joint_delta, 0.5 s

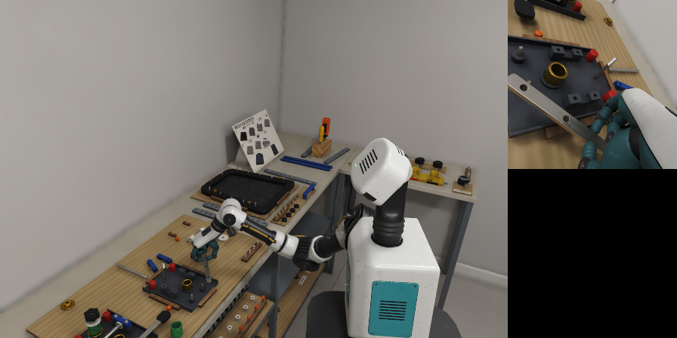R joints 28 32 95 45 -84 -19, 550 -366 857, 0 0 -100, 91 41 -1, 4, tips 18 33 107, 18 59 108, 6 44 63, -10 42 57, -22 41 52. Torso joints 300. Base. Camera 216 768 1773, 13 -90 -42, -99 -15 2

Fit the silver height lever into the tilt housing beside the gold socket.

R441395634254451741496t500505497i501493496m500500500r499501499l500500500 B500500500
